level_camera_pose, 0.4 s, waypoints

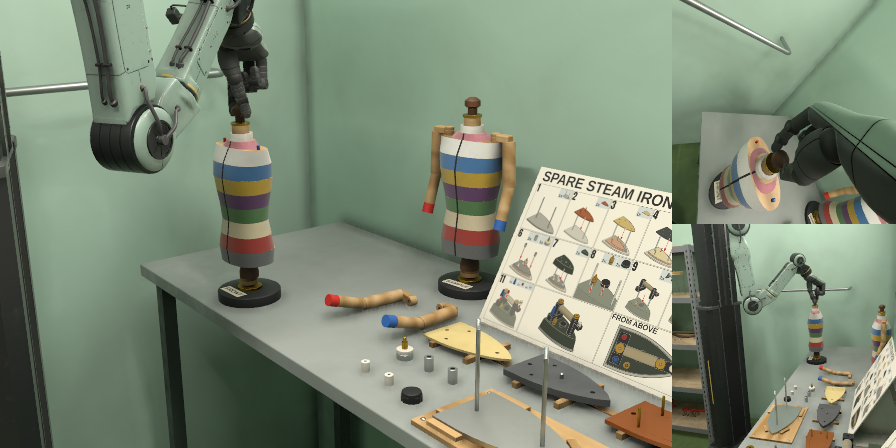R -184 223 1609, 2 100 -1, 12 0 99, 3, tips 4 39 148, 36 69 150, 8 54 85, -14 50 75. Base. Camera 598, -1 27 96, 100 2 0
R454556652502600499512500599003t500500500i500500500m500500500r500500500 B500500500

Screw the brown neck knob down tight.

R454556652502600499512500599000t516505497i489494496
